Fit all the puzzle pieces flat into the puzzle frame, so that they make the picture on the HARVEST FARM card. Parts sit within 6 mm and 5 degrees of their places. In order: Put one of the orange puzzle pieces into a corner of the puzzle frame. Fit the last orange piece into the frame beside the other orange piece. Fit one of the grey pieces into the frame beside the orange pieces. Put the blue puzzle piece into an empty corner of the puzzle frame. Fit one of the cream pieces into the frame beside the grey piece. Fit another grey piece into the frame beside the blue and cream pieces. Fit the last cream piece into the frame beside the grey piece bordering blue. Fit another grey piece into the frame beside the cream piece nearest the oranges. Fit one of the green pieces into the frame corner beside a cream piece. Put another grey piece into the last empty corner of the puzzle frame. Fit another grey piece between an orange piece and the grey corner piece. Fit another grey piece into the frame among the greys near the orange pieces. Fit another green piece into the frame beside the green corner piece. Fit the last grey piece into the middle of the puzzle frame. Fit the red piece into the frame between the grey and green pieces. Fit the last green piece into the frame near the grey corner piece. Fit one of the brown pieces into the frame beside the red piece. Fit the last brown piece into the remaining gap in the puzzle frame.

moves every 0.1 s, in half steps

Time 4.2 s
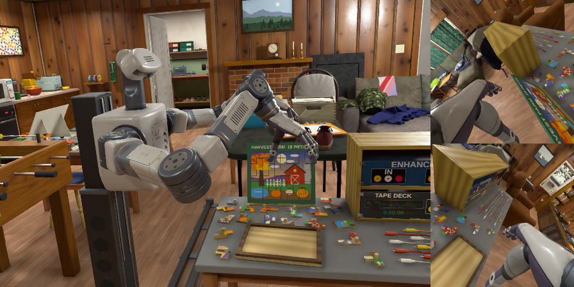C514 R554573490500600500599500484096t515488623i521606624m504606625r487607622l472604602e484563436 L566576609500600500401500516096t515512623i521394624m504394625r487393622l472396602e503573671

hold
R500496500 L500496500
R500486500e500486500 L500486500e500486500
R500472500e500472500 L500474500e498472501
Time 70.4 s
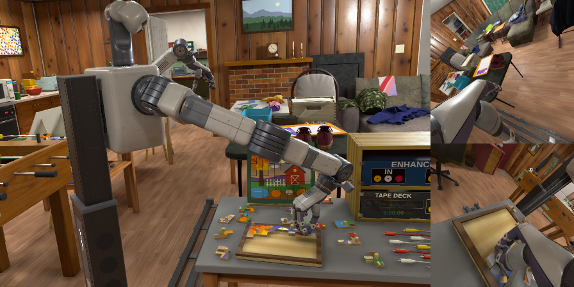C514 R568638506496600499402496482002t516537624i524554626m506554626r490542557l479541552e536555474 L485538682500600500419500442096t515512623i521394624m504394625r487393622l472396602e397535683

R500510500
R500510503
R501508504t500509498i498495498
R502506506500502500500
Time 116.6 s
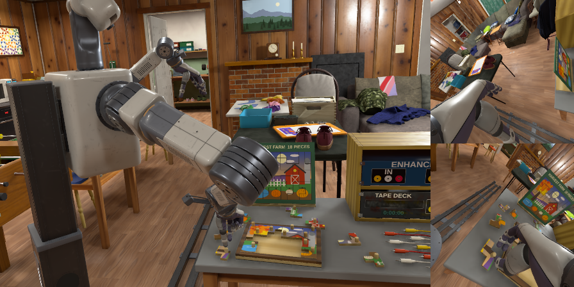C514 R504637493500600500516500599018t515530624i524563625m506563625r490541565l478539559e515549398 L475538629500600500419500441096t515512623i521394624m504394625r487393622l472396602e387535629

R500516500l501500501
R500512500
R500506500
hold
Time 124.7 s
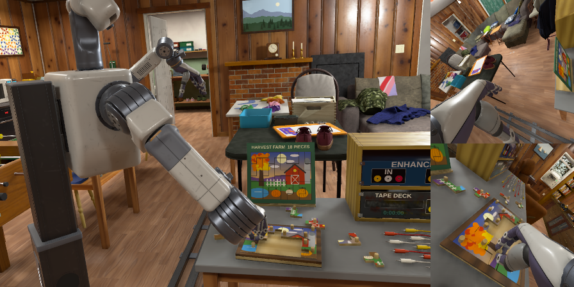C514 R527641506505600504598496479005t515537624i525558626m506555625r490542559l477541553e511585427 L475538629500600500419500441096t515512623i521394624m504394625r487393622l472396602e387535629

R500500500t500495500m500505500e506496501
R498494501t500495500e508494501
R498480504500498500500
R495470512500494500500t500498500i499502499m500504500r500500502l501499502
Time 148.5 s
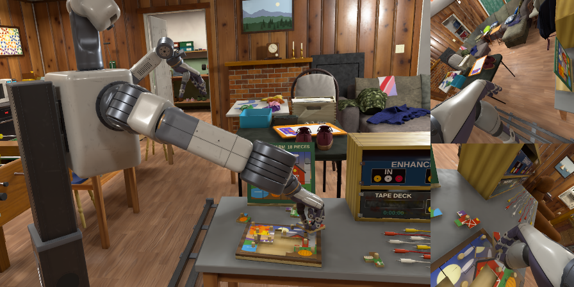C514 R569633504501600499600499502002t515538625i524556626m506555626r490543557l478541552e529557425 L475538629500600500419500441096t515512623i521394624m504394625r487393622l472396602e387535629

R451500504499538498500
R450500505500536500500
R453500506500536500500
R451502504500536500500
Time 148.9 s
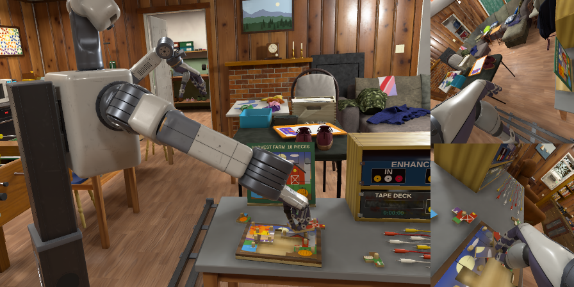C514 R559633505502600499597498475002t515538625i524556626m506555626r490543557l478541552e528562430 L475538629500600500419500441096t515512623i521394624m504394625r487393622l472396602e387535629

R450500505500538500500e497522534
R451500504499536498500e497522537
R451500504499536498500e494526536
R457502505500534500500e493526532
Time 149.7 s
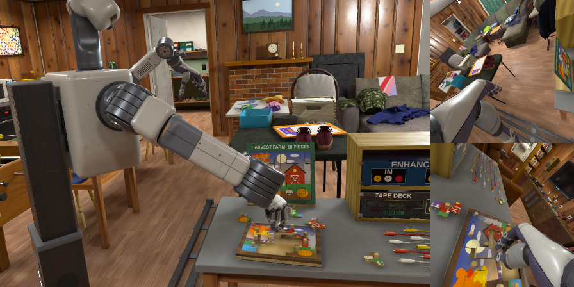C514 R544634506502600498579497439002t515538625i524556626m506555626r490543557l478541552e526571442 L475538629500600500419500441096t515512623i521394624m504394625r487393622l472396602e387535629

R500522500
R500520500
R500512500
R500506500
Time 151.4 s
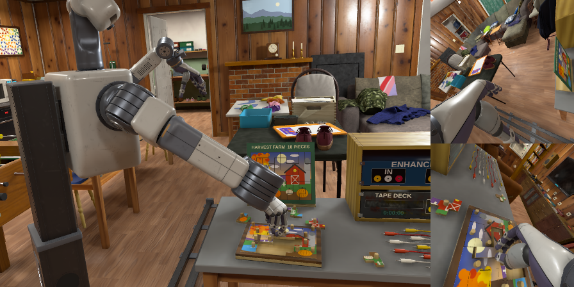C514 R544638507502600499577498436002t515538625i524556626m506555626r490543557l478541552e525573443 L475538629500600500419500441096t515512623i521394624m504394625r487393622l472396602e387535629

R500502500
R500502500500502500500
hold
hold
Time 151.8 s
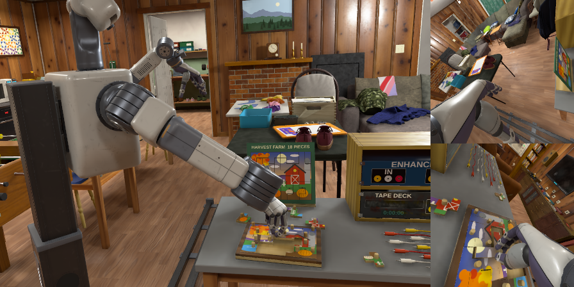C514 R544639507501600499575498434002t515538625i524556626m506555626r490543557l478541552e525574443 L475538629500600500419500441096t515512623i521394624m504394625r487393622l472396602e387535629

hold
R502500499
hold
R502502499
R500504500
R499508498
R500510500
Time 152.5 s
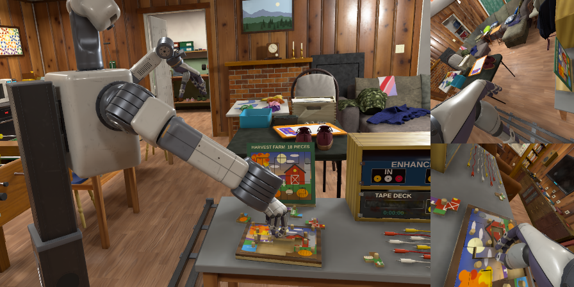C514 R544640506501600499575498434002t515538625i524556626m506555626r490543557l478541552e524574443 L475538629500600500419500441096t515512623i521394624m504394625r487393622l472396602e387535629

R498508504
R498506510500502500500
hold
R501504504500502500500
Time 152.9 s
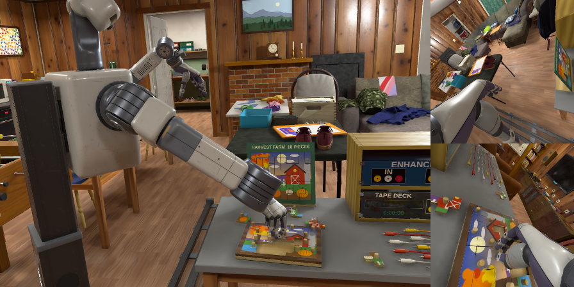C514 R544641508501600499575498434002t515538625i524556626m506555626r490543557l478541552e524575445 L475538629500600500419500441096t515512623i521394624m504394625r487393622l472396602e387535629

hold
hold
hold
hold
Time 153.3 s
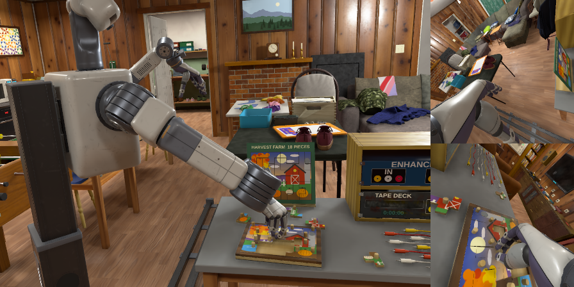C514 R544641508501600499574498433002t515538625i524556626m506555626r490543557l478541552e524575445 L475538629500600500419500441096t515512623i521394624m504394625r487393622l472396602e387535629

R500502500500502500500
Rt501507498i499496499m500496498
R500504500500502500500t500502499i500499499m500498499
Rt500499500i500501500m500501500
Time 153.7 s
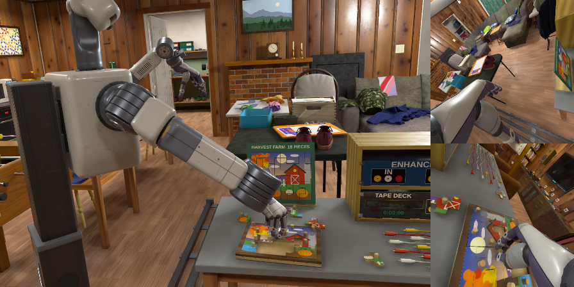C514 R544641508501600499574498432003t515538625i524556626m507555626r490543557l478541552e524575445 L475538629500600500419500441096t515512623i521394624m504394625r487393622l472396602e387535629

Rt500497500i500503500m500503500
Rt500495500i500505500m500505500
R498500501t500492499i500507499m500507499r500500502l500499502
R500494500i499505500r500497504l501497503
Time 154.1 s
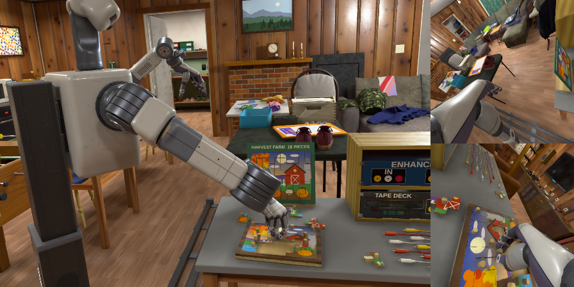C514 R544641508501600499574498432011t515535624i524561625m507560626r490543558l478541552e524575445 L475538629500600500419500441096t515512623i521394624m504394625r487393622l472396602e387535629

R503480503t500494500i499501500m500502499r500497504l501498504
R511470507500498500500i499500500m500501500r500499503l501498503
R528472521500492500500t500500501i500499500r500500502l500500502e516478513
R548482533500488500500t500501500r500500502l500500502
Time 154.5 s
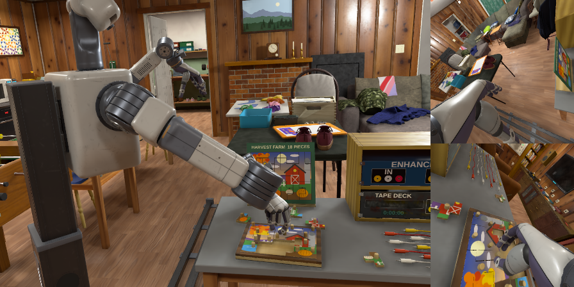C514 R547636510501600499575498434019t515529624i523563625m507563625r490540562l479539557e525573446 L475538629500600500419500441096t515512623i521394624m504394625r487393622l472396602e387535629

R567492549500486500500r500499503l500500502
R579496557501484502500r500500502
R584498563501482502500r500500502l500500502
R585498562500482500500r500500502e509480560
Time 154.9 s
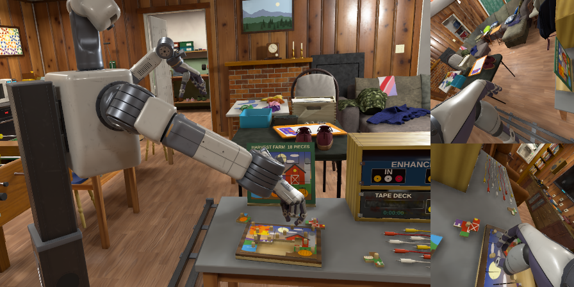C514 R563635521500600499582499443018t515530624i524563626m507563625r490540565l479539559e528570455 L475538629500600500419500441096t515512623i521394624m504394625r487393622l472396602e387535629

R583500561502484499500e506478563
R581500560502484499500r500500501
R567500549502484499500
R551500536502486499500
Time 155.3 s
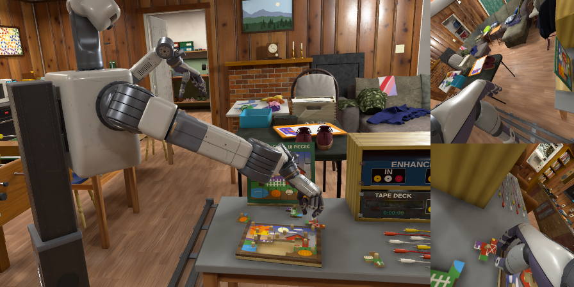C514 R579635532500600499588500453018t515530624i524563626m507563625r490540566l478539560e528566469 L475538629500600500419500441096t515512623i521394624m504394625r487393622l472396602e387535629

R531504521
R513512510500496500500
R504516502
R500518500
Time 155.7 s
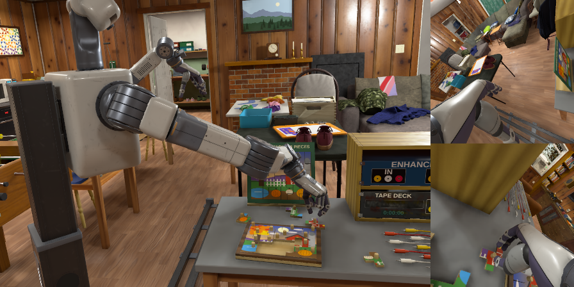C514 R583637535500600499590500457018t515530624i524563626m507563625r490540566l478539560e527566473 L475538629500600500419500441096t515512623i521394624m504394625r487393622l472396602e387535629

R498514501
R498510501
hold
hold
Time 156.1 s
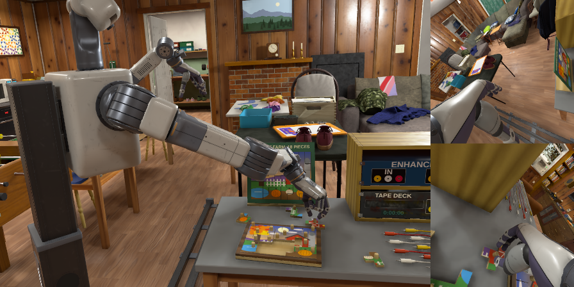C514 R583639535500600499590500457018t515530624i524563626m507563625r490540566l478539560e527567474 L475538629500600500419500441096t515512623i521394624m504394625r487393622l472396602e387535629

hold
R502506499
R500512500
R500518500
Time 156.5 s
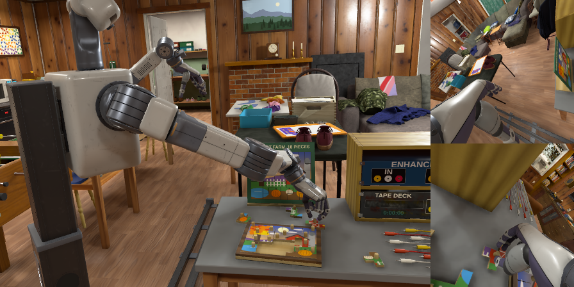C514 R583641535500600499590500457018t515530624i524563626m507563625r490540566l479539560e526567474 L475538629500600500419500441096t515512623i521394624m504394625r487393622l472396602e387535629

R500518500t500505500i500495500m500495500
R500516500
R500512500i500494500m500495500
Rt500504500i500494500m500495500
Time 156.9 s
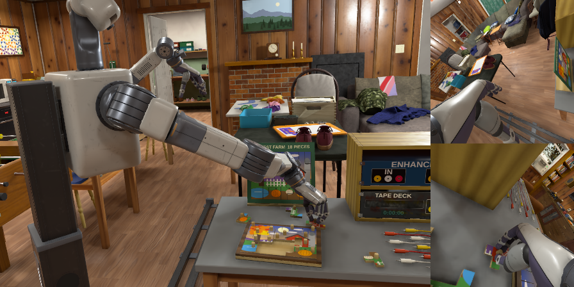C514 R583644535500600499590500457008t515535624i524558626m507558625r490540566l478539560e525569475 L475538629500600500419500441096t515512623i521394624m504394625r487393622l472396602e387535629

Rt500504500i500494500m500495500
Rt500504500i500494500m500494500
R500500500t500503499i499498499m500499499
Rt501507497i499497498m499497498r500501498l500501498
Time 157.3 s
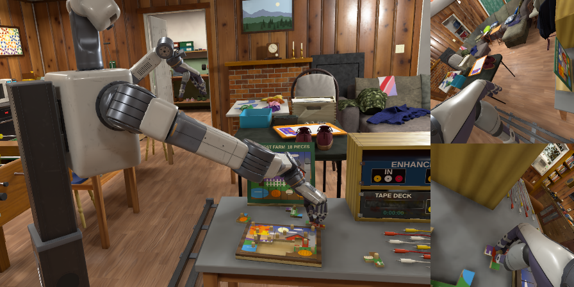C514 R583644535500600499590500457004t515536625i524554626m507555626r490540566l478539560e525569475 L475538629500600500419500441096t515512623i521394624m504394625r487393622l472396602e387535629

R500496500t501508497r500500497l501500497
R500486500t501509497i499495498m499495498
R500468500t501508498m500495498r500500497l501501497
R499454498503496500500r500500497l501500497e519478473
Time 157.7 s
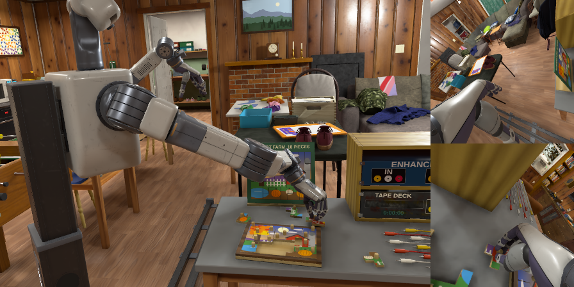C514 R583640535500600500590500457003t515537624i524554625m506555625r490540563l479540556e526568474 L475538629500600500419500441096t515512623i521394624m504394625r487393622l472396602e387535629

R495452491503488500500
R490462485500478500500r500500497l500500498
R482480479500470500500
R480492473500464500500
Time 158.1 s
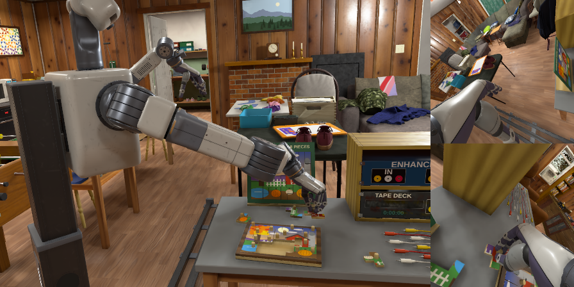C514 R580633532500600500596500473003t515537624i524554625m506555625r491540559l479540554e530564463 L475538629500600500419500441096t515512623i521394624m504394625r487393622l472396602e387535629

R477500467500462500500t500508498r499501498l500501499
R476500468500462500500
R476500468503464500500
R476502468503464500500e503484432
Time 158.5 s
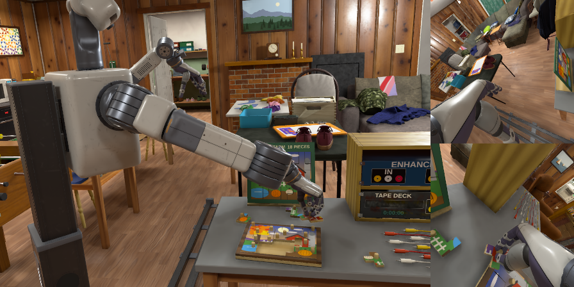C514 R575633525501600501600499500003t515537625i524554625m506555625r490541558l478541553e531563448 L475538629500600500419500441096t515512623i521394624m504394625r487393622l472396602e387535629

R476502468500462500500r500502499l500501499
R477498470500462500500
R474500469500462500500
R476500468502464499500
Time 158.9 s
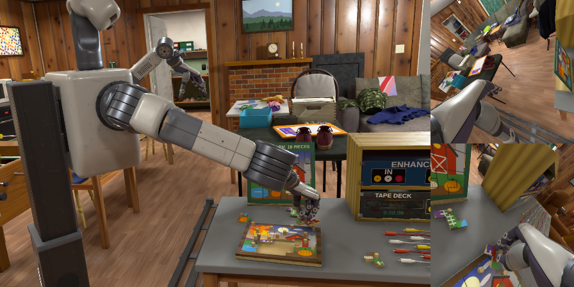C514 R570633519501600501596499528003t515537625i524554625m506555625r490542557l478542552e531559434 L475538629500600500419500441096t515512623i521394624m504394625r487393622l472396602e387535629

R476500468502464499500
R476500468500462500500
R476500468500462500500
R477500470502464499500
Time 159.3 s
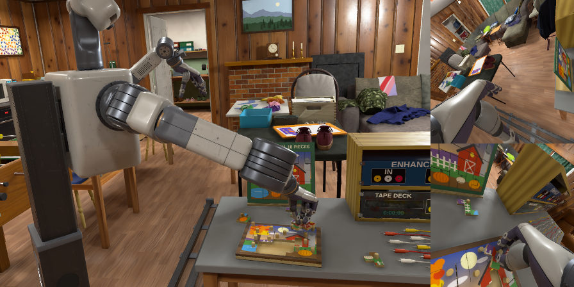C514 R565633512501600502585498552003t515537625i524554625m506555625r490542557l478542552e529555423 L475538629500600500419500441096t515512623i521394624m504394625r487393622l472396602e387535629

R477500470502464499500
R476500468500462500500
R476500468500462500500e492468462
R476500468500462500500e493466467
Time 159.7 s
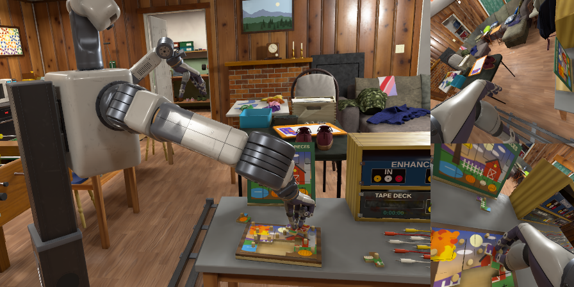C514 R560633505502600502568497573003t515537625i524554625m506555625r490543557l478542552e527550414 L475538629500600500419500441096t515512623i521394624m504394625r487393622l472396602e387535629

R477500470500462500500e493468470
R477500470500464500500e494468474
R481500474502466499500e495476481
R485502479502470499500e497478487
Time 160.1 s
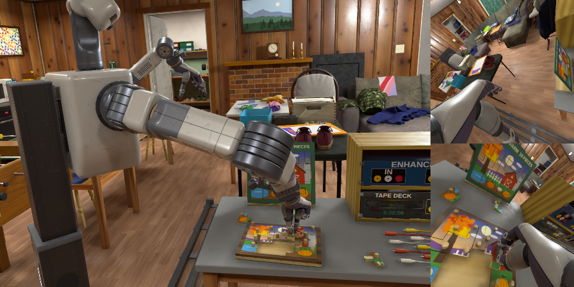C514 R555633500502600503547496588003t515537625i524554625m506555625r490543557l478542552e525544408 L475538629500600500419500441096t515512623i521394624m504394625r487393622l472396602e387535629

R490508488500482500500
R498514494500490500500
R499522498
R500522500
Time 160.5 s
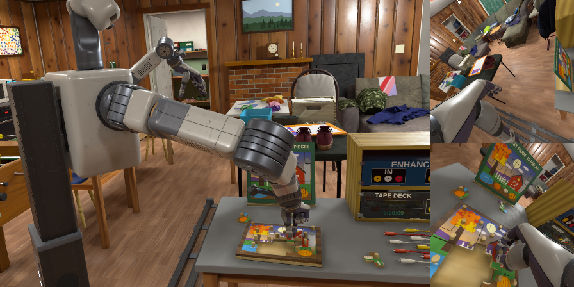C514 R554636498502600503541496591003t515537625i524554625m506555625r490543557l478542552e525543409 L475538629500600500419500441096t515512623i521394624m504394625r487393622l472396602e387535629

R500518500
R498510501
hold
R500500500
hold
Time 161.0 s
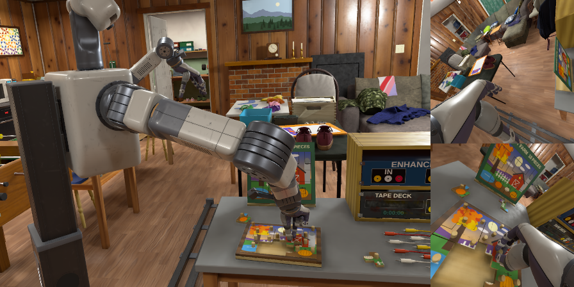C514 R554638498502600503541496591003t515537625i524554625m506555625r490543557l478542552e525544409 L475538629500600500419500441096t515512623i521394624m504394625r487393622l472396602e387535629

hold
R500500500497502500500
R501500502496504501500
R500502503494504502500
R501502502494502502500
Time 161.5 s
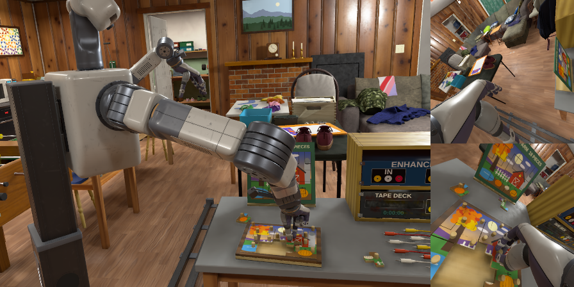C514 R554638498501600501542498591003t515537625i524554625m506555625r490543557l478542552e526544410 L475538629500600500419500441096t515512623i521394624m504394625r487393622l472396602e387535629

R501502502496502501500
R500502500
hold
hold
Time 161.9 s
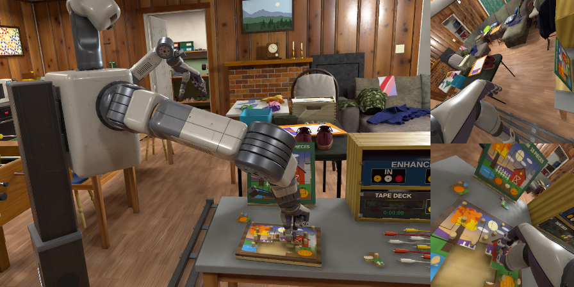C514 R554639499500600499543501590003t515537625i524554625m506555625r490543557l478542552e526545411 L475538629500600500419500441096t515512623i521394624m504394625r487393622l472396602e387535629

hold
R500502500500498497500
R498504501501498494500
R497504500
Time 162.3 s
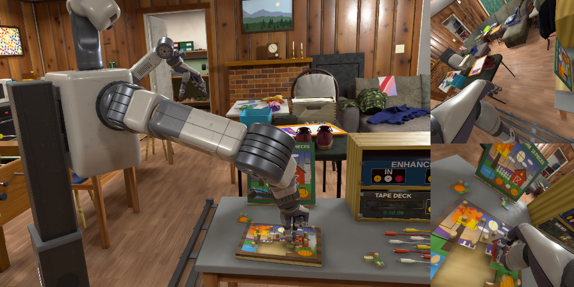C514 R554639499503600499543500591003t515537625i524554625m506555625r490543557l478542552e526545411 L475538629500600500419500441096t515512623i521394624m504394625r487393622l472396602e387535629

R499504498
R500506500
R501510502
R501508502
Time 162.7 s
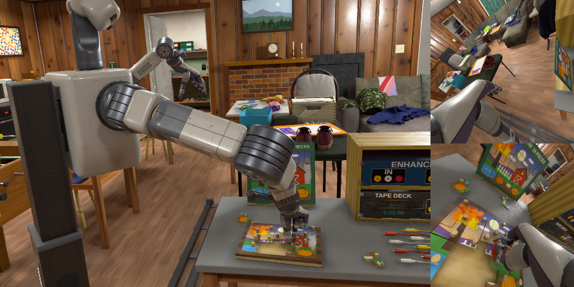C514 R554641499503600499543499590003t515537625i524554625m506555625r490543557l478542552e526546411 L475538629500600500419500441096t515512623i521394624m504394625r487393622l472396602e387535629

R503506503
R501504502
R500504500
R500504500
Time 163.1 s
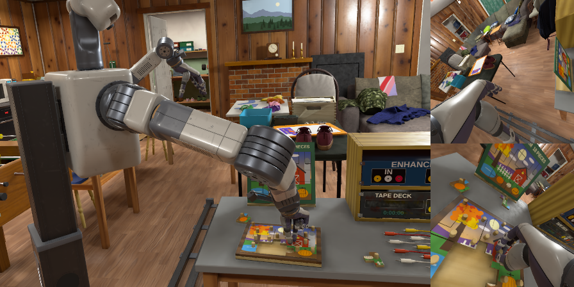C514 R555641499503600499543499590003t515537625i524554625m506555625r490543557l478542552e526547411 L475538629500600500419500441096t515512623i521394624m504394625r487393622l472396602e387535629

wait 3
Rt500504498i499498499m500498499
R502506499t500501500i500501500m500500501
Rt500498500i500502500m500502500
R499504498t500496500i500504500m500505500
R499500498t500494500i500507500m500506499r500500502l500500501
R500492500t500494500i500507500m500506500r500498503l501498503
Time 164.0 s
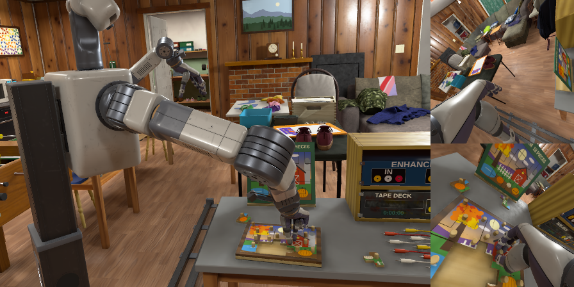C514 R555641499503600499543500591009t515534624i524558625m506559625r490542557l478542552e526547411 L475538629500600500419500441096t515512623i521394624m504394625r487393622l472396602e387535629

R502478506t500495500i500505500m500503500r500497504l500499503
R504468517i500503500m500502500r500499503l501498505
R512472542500504500500t501500500i500501500r500500502
R516484570501506502500t500501500r500500502l501499504
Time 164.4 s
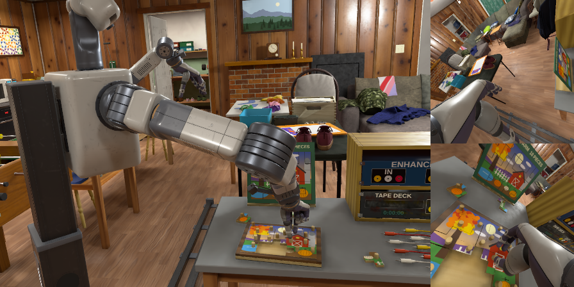C514 R556636503503600499543499590019t515530624i524563625m506563625r490540562l479539557e527545413 L475538629500600500419500441096t515512623i521394624m504394625r487393622l472396602e387535629

R523492593501508502500r500500502l500500502
R528498605500508500500r500500502l500500502e530522589
R527500610500508500500r500500502
R525498612501508502500r500500502
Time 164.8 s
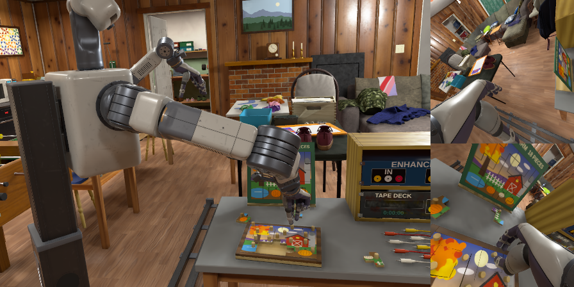C514 R561635524502600499548500588018t515531624i524563625m506563625r490540564l478539559e533550430 L475538629500600500419500441096t515512623i521394624m504394625r487393622l472396602e387535629

R524500607501508502500r500500502
R526498609500508500500
R527498610500508500500
R527498608500508500500e497508612
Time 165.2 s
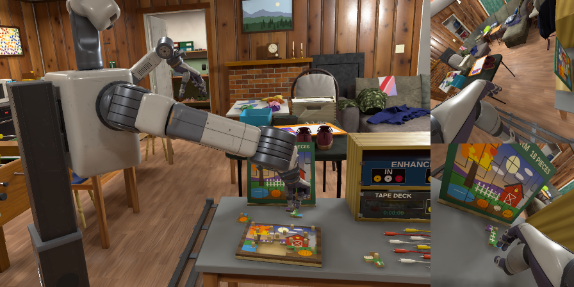C514 R566635547500600500553500585018t515531624i524563625m506563625r490540566l479539560e535554452 L475538629500600500419500441096t515512623i521394624m504394625r487393622l472396602e387535629

R523500593500506500500
R519500578502506499500
R511504548
R505510522500502500500
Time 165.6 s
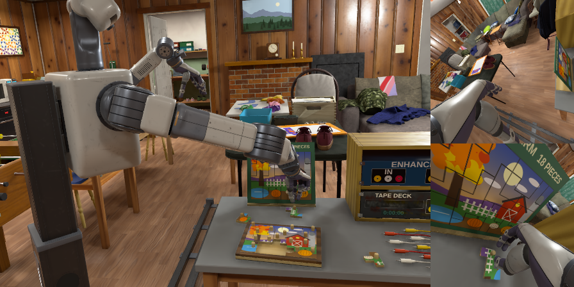C514 R570635563500600500557500582018t515531624i524563625m506563625r490540566l479539560e533556470 L475538629500600500419500441096t515512623i521394624m504394625r487393622l472396602e387535629

R504516505500502500500
R501518502
R500514500
R500508500
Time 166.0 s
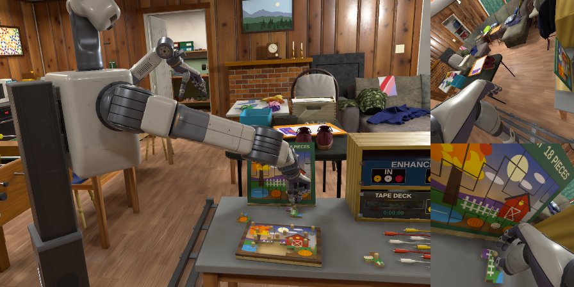C514 R571639564500600500557500582018t515531624i524563625m506563625r490540566l479539560e531558472 L475538629500600500419500441096t515512623i521394624m504394625r487393622l472396602e387535629

R500504500
hold
hold
R500506500
R500512500
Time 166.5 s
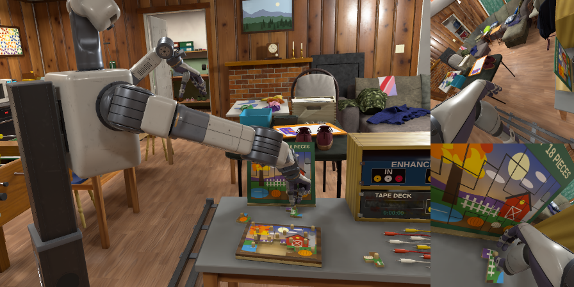C514 R571639564500600500557500582018t515531624i524563625m506563625r490540566l479539560e531558472 L475538629500600500419500441096t515512623i521394624m504394625r487393622l472396602e387535629

R498518501
R498520501t500504500i500495500m500495500
R500518500
R502512499t500504500i500495500m500495500
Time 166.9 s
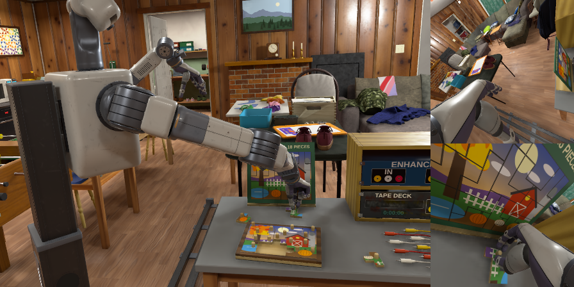C514 R570643564500600500557500582014t515532624i524561626m506561625r490540566l479539560e530560474 L475538629500600500419500441096t515512623i521394624m504394625r487393622l472396602e387535629

Rt500504500i500494500m500495500
Rt500504500i500495500m500495500
Rt500504500i500494500m500495500
Rt500501499i499498499m500499499
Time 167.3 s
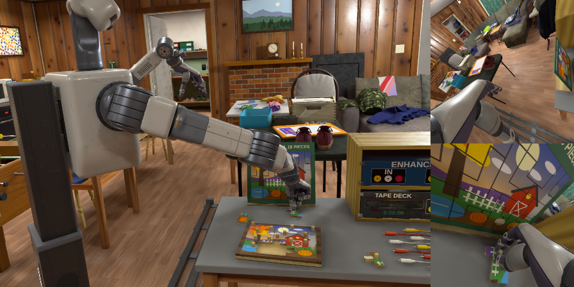C514 R571644564500600500557500582005t515536625i524555626m506555626r490540566l479539560e530561474 L475538629500600500419500441096t515512623i521394624m504394625r487393622l472396602e387535629

R500500500t501506498i499497499m500498498r500500498l500500499
R500496500t501508497i499498498m500497498r500500497l501500497
R500486500i499497499
R500468500t501505499i499498499m500498499r500500497
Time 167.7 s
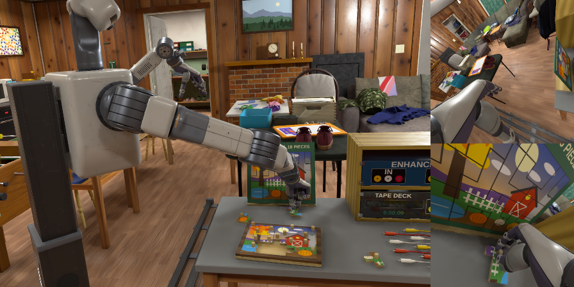C514 R571643564500600500557500582004t515536624i524555625m506555625r490540564l479539558e530560474 L475538629500600500419500441096t515512623i521394624m504394625r487393622l472396602e387535629

R499454496500504500500t500504499i499497499r500500497l500500498
R494454484500512500500l500500498e518470469
R488464471500522500500r500501498l500501498
R481478456500530500500
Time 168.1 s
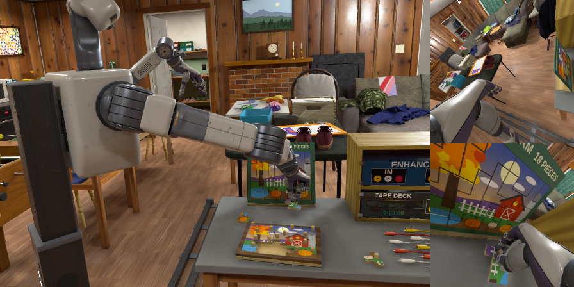C514 R570635562500600500562500578004t515536624i524555625m507555625r490540561l479539555e533555467 L475538629500600500419500441096t515512623i521394624m504394625r487393622l472396602e387535629

R477492444500534500500t500506498m500497499r500501499l500501499
R474500438500538500500t500507498i499496499r500501498l500501499
R474500438500538500500l500501498
R473500437500538500500
